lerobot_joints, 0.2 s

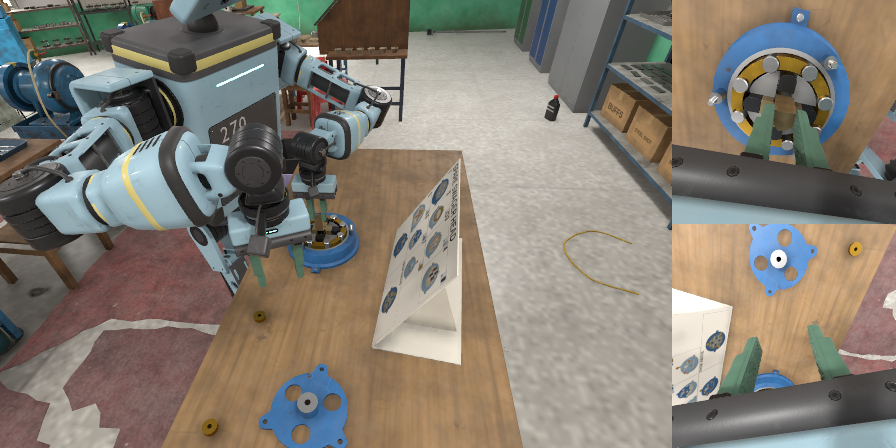R joints 100 60 -81 95 -88 100 79, 462 -378 315, 0 0 -100, -70 -71 0, 50. L joints 74 13 -91 113 66 -94 29, 287 -8 121, 1 1 -100, -94 -34 -1, 21. Torso joints 515. Base. Camera 773 -692 745, -42 67 -62, 87 49 -6
{"right_j1.pos": 100.0, "right_j2.pos": 60.2, "right_j3.pos": -81.2, "right_j4.pos": 94.8, "right_j5.pos": -88.1, "right_j6.pos": 100.3, "right_j7.pos": 79.3, "right_grip.pos": 46, "left_j1.pos": 74.4, "left_j2.pos": 13.2, "left_j3.pos": -90.7, "left_j4.pos": 113.4, "left_j5.pos": 65.9, "left_j6.pos": -93.9, "left_j7.pos": 29.2, "left_grip.pos": 19, "t1.pos": 514.8, "forward.pos": 0.0, "left.pos": 0.0, "turn_left.pos": 0.0}

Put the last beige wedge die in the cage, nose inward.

{"right_j1.pos": 99.9, "right_j2.pos": 60.2, "right_j3.pos": -81.2, "right_j4.pos": 94.8, "right_j5.pos": -88.1, "right_j6.pos": 100.3, "right_j7.pos": 79.3, "right_grip.pos": 46, "left_j1.pos": 73.8, "left_j2.pos": 13.3, "left_j3.pos": -90.9, "left_j4.pos": 112.9, "left_j5.pos": 65.6, "left_j6.pos": -93.4, "left_j7.pos": 29.0, "left_grip.pos": 1, "t1.pos": 514.9, "forward.pos": -0.1, "left.pos": -0.3, "turn_left.pos": 0.0}
